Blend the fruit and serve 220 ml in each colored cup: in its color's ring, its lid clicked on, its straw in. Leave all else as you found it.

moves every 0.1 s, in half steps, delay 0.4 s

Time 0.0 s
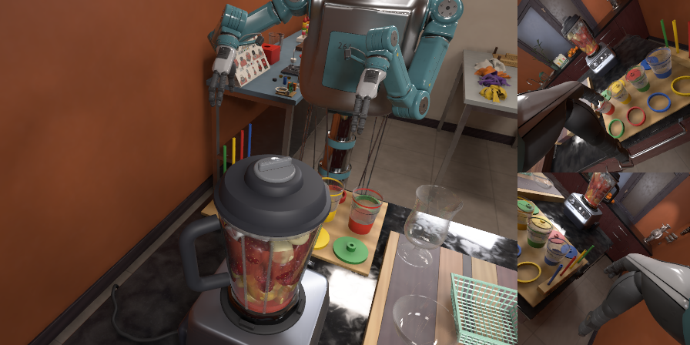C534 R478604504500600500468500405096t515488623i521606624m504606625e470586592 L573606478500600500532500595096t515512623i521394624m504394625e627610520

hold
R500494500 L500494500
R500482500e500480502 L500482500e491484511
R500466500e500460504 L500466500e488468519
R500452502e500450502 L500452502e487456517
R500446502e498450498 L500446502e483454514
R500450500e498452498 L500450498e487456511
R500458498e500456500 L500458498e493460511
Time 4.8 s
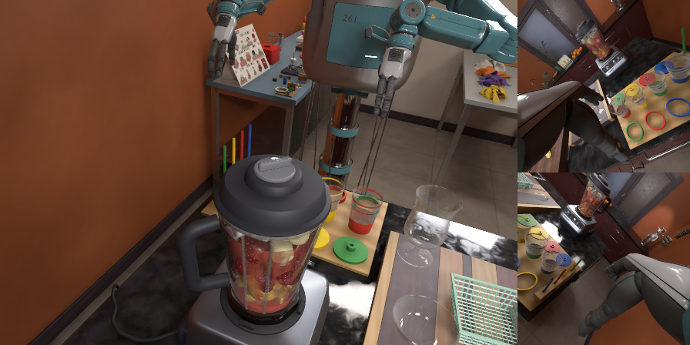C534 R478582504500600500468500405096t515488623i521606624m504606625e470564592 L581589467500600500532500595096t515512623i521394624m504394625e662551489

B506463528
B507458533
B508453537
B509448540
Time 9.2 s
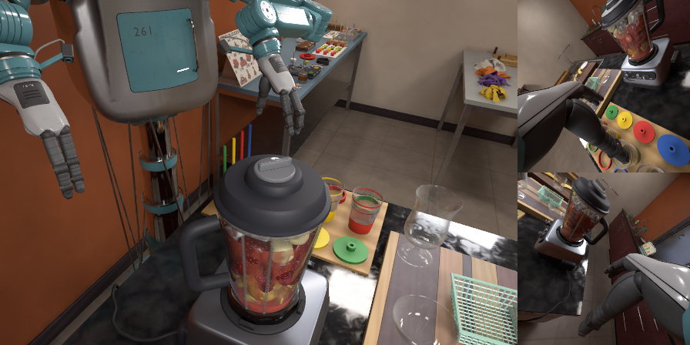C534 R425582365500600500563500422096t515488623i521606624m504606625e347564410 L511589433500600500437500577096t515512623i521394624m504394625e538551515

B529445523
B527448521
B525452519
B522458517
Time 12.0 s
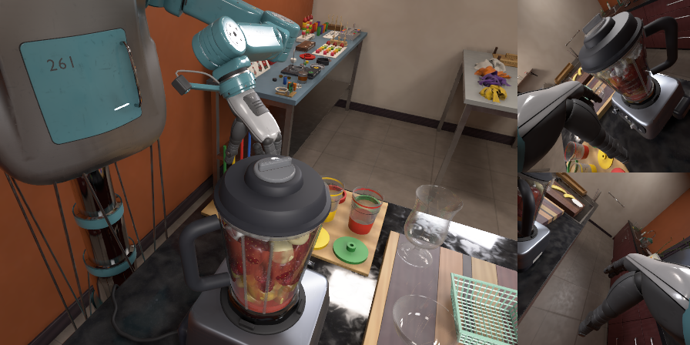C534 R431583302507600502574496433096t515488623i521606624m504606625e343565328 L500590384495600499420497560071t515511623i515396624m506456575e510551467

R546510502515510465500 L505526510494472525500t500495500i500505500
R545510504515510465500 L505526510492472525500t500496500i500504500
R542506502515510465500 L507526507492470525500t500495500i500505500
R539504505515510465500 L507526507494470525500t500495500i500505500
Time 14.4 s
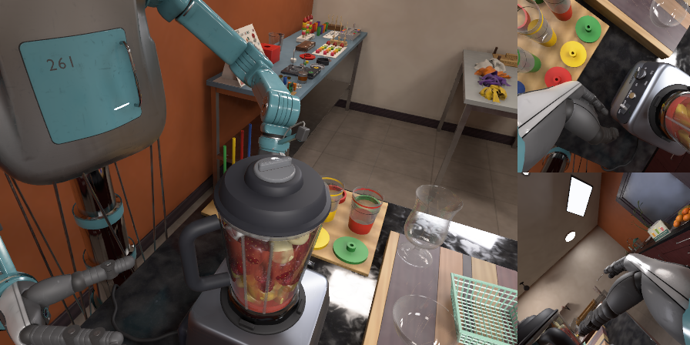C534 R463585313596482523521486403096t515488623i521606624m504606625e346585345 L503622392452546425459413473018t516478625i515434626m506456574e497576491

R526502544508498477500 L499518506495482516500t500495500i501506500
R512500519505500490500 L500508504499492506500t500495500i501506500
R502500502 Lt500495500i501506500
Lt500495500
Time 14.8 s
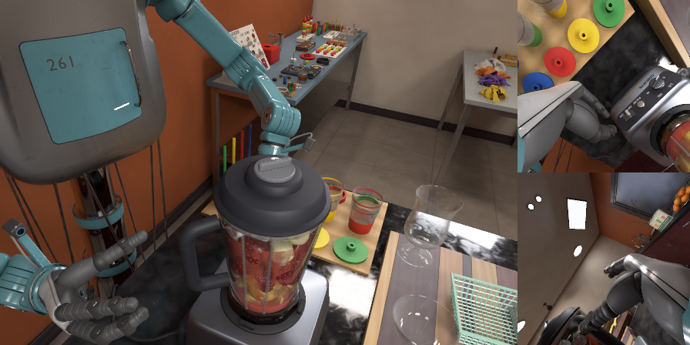C534 R466585324587456523521490403096t515488623i521606624m504606625e353589349 L504627393462534414482406471009t515472625i516441626m506456574e493580494

Lt500494500i500503499
Lt500494500
Lt500494500
Lt500493499
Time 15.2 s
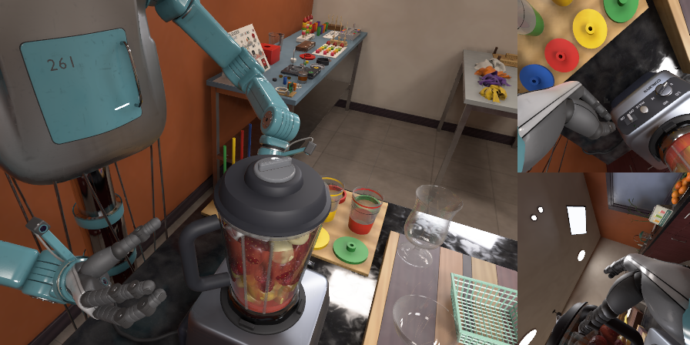C534 R468585328583449521520492402096t515488623i521606624m504606625e359592353 L504629394466531411489405471000t515466625i517448626m506456574e491581496

Lt500497499i500500501
hold
Lt501495498i501504499m500500499
L505502490m500500497
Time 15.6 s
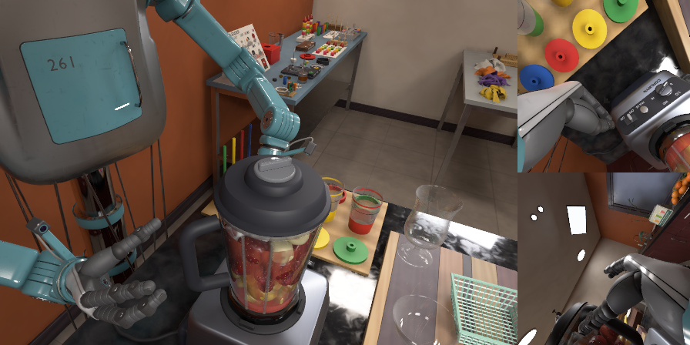C534 R468585328583449522520492402096t515488623i521606624m504606625e359592353 L504629394466531411489405471000t515462625i517450625m506456574e491581496

L521506468500504500500i501505499
L532510453500506500500m500500497
L533512447500506500500m500500497
L524512452500504500500t500496499i500503499
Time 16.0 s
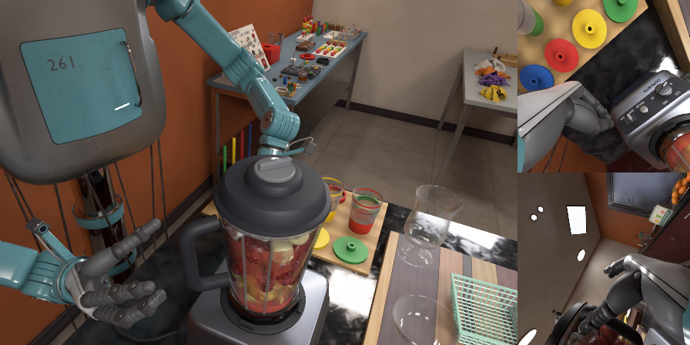C534 R468585328583449522520492402096t515488623i521606624m504606625e359592353 L504629393465531411488405471000t515460624i517449626m506456573e492581495

L507510463t500497499i500502499m500500499
L492508479m500500501
L487504493t500498499i500501500
L486502503i500499500m500500502
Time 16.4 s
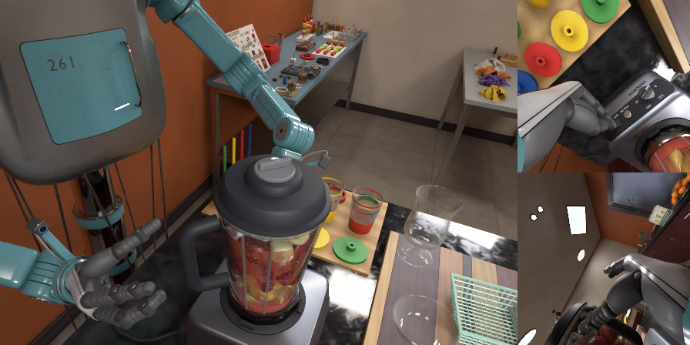C534 R468585328583449521520492402096t515488623i521606624m504606625e359592353 L510631383462531413488405472000t515461625i517450625m506456570e493581485

L487502507t501495498i501504498
L487502507t500490497i502509497m500501500
L486502505t501477491i504521490m500500498
Lt503465483i506530481m500500497
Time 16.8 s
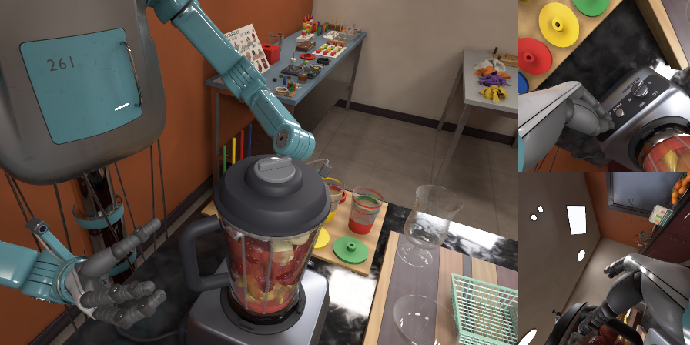C534 R468585328583449522520492402096t515488623i521606624m504606625e359592353 L509632380462531413487405472000t515463625i517451625m506456570e492582479

L488502505t503463482i506532479m500500497
L491500507m500500497
L497500508m500500497
L505496514m500500497
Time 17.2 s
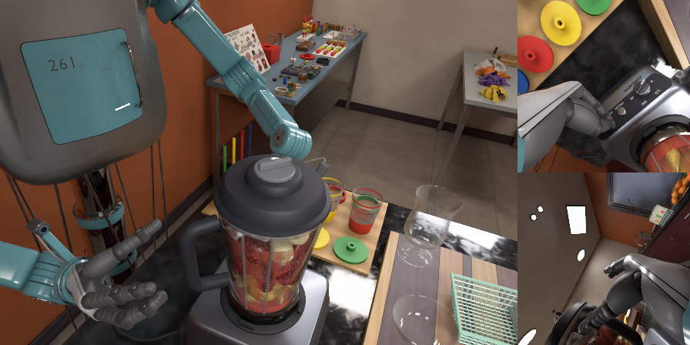C534 R469585328583449522520492402096t515488623i521606624m504606625e359592353 L508632380462531413487405472000t517463625i518454624m506456569e492582480

L512492525m500500497
L514492527
L509494515t502485495i502508497m500499499
Lm500499501
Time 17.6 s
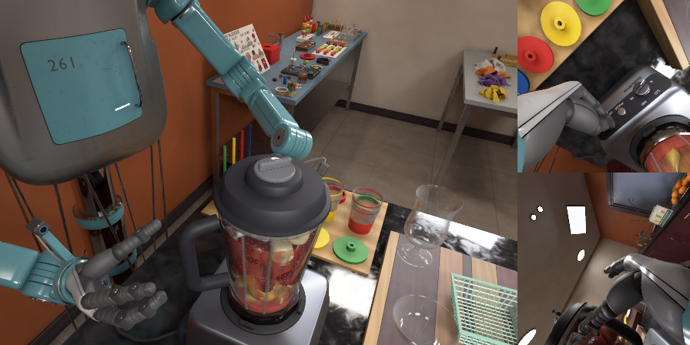C534 R468585328583449521520492402096t515488623i521606624m504606625e359592353 L508632380462531413487405472000t517462625i518454624m506456566e492582480

Li501509496m500500503
hold
Lt502483494i500514494m500501502
Lt504469485i504528484
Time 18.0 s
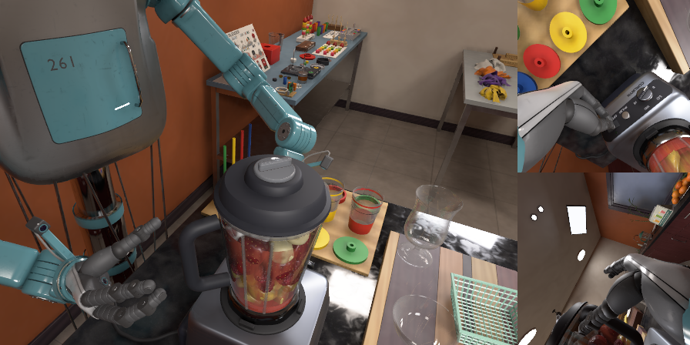C534 R468585328583449522520492402096t515488623i521606624m504606625e359592353 L510631384462531413487405472000t515461625i520453625m506456564e493581483

Lt504473487i505524487m500499498
Lt502493497i501504498m500500497
Lm500500497
Lt503493497i502505498m500500497
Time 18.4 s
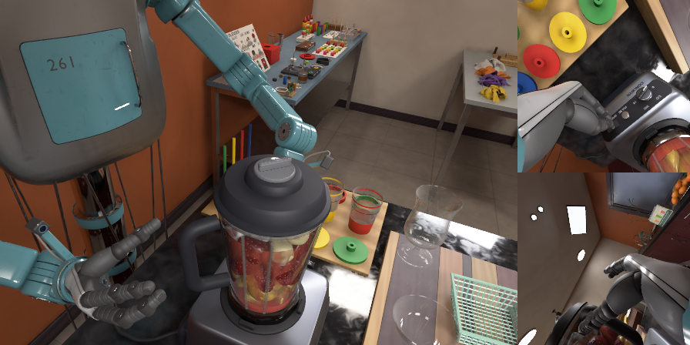C534 R468585328583449522520492402096t515488623i521606624m504606625e359592353 L510630384462531413487405472000t514461624i517452625m506456567e493581483

L500502498t502498499i501500500
L499508492t501499499m500499500
L497512484m500500503
L494512478t501498499m500500504
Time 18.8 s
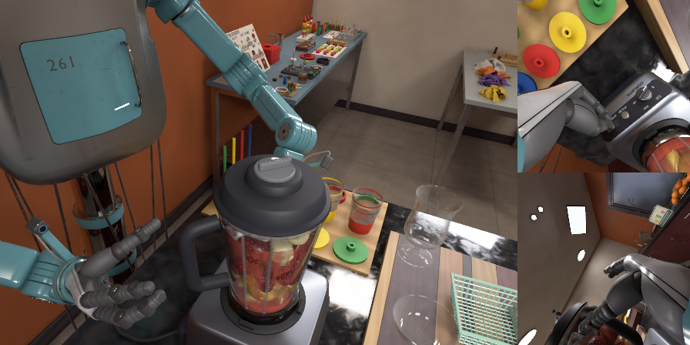C534 R468585328583449522520492402096t515488623i521606624m504606625e359592353 L510630384462531413487405472000t513460624i517451625m506456564e493581483

L492510481
L491506489t501495498i501504498m500500503
L490504495t500497499i500502499m500500499
L484502503t500498500m500500499
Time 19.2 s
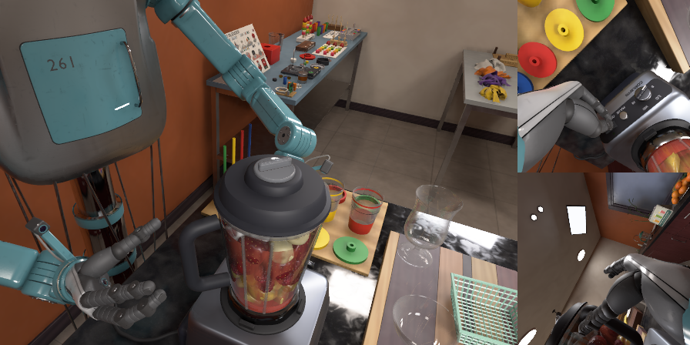C534 R468585328583449522520492402096t515488623i521606624m504606625e359592353 L510632382462531413488405472000t514461623i518450625m506456564e493581481

L480502506t500496499i500504499m500500501
L479502508t500483493i503517492
L478502506t500472486i505529484m500500501
L478502506t501469483i508531481m500500498
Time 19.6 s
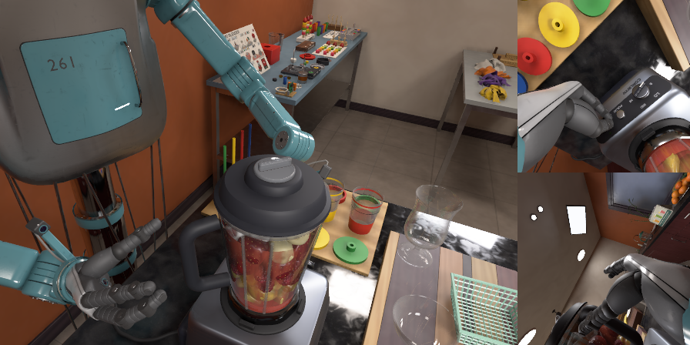C534 R468585328583449522520492402096t515488623i521606624m504606625e359592353 L509633380462531413487405472000t516460623i518449625m506456566e492582479

L484500499t502469484i507530482m500500497
Lm500500497
Lt502469484m500499497
Li507531481
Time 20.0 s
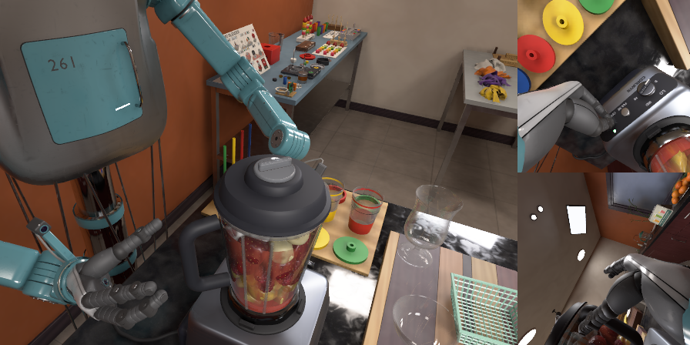C534 R469585328583449522520492402096t515488623i521606624m504606625e359592353 L507633381463531413487405472000t517459623i517451625m506456567e491583481

L484502499
Li507532481
hold
L490500501t502471486i506530483
L506494501t500488494i502512493m500501504
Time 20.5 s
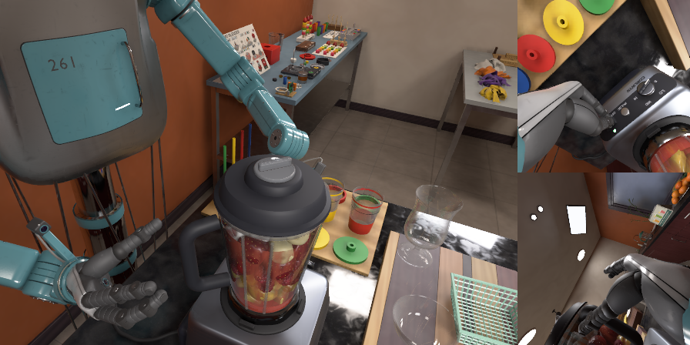C534 R469585328583449522520492402096t515488623i521606624m504606625e359592353 L507633381463531412487405472000t517458623i517450625m506455563e491583482

L528488500502500504500t498512501i499487500m500500506
L554488495503498506500t498525502i498478501m500502509
L569492490503498508500i499478501m500501507
L583496485505496510500t499516501i499483501
L578498479505494512500m500500502
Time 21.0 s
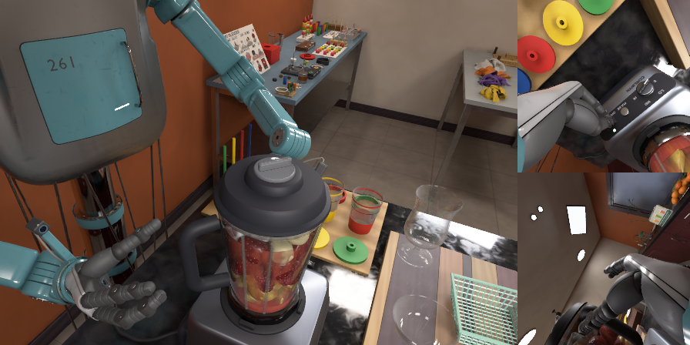C534 R468585328583449522520492402096t515488623i521606624m504606625e359592353 L508632381462531413488405471000t517459623i517449625m506455565e491582481

L552504473505494508500m500500502
L523510470504496504500m500500501
L503514468
L492514473
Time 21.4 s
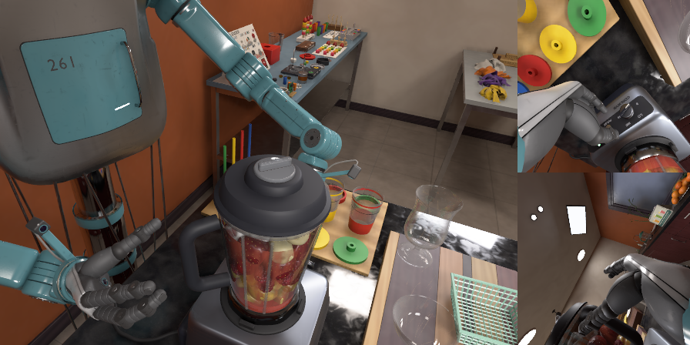C534 R468585328583449521520492402096t515488623i521606624m504606625e359592353 L526631378462530413496405469026t515482625i515425626m506457573e496575466

L493510487
L500504496500500500500
hold
L500500500
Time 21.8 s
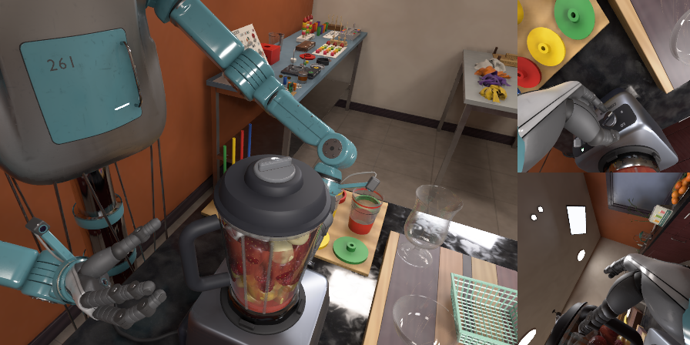C534 R468585328583449521520492402096t515488623i521606624m504606625e359592353 L528633372463531413499406467028t515483625i515424626m506457574e496571456

hold
hold
hold
hold
